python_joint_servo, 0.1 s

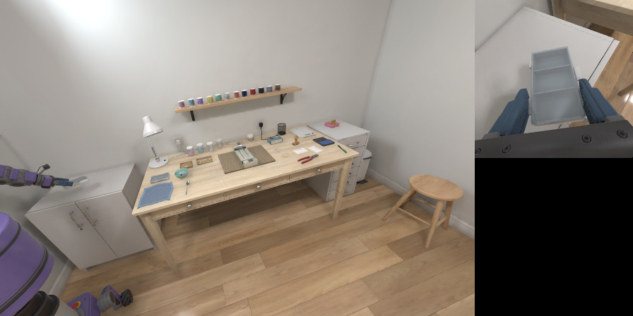R joints 39 21 -37 19 -33 13 -52, 610 -202 145, 27 -68 -68, -93 -36 0, 72. Torso joints 158. Base. Camera -851 -615 736, 73 -47 -50, -59 -80 -12
arm.servo_j([0.685, 0.360, -0.641, 0.323, -0.580, 0.219, -0.915])
arm.gripper.move(0.072)
torso.move(0.158)
base.move(0.000, 0.000, 0.000)

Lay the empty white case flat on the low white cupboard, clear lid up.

arm.servo_j([0.686, 0.360, -0.642, 0.324, -0.580, 0.218, -0.914])
arm.gripper.move(0.069)
base.move(0.003, 0.005, 0.001)
